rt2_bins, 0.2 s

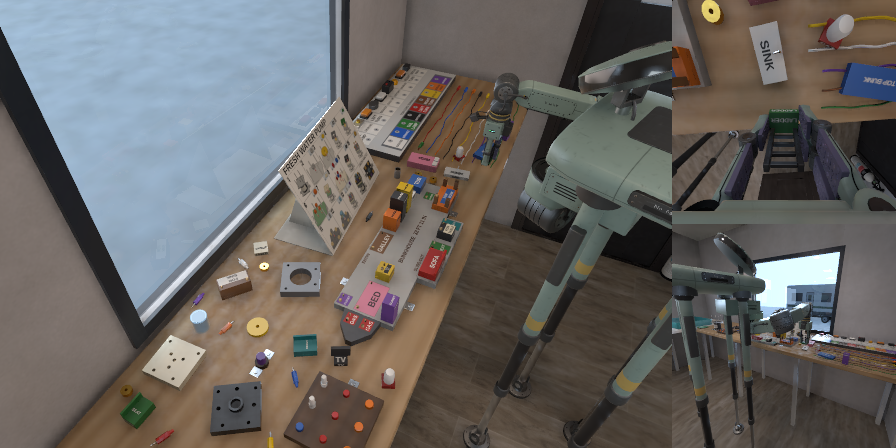R 519 -217 894, 1 0 -100, 25 -97 0, 35. Base. Camera -72 1039 1814, 53 -50 -69, -69 -72 0

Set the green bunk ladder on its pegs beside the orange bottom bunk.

0 133 148 135 128 130 187 197 128 128 128
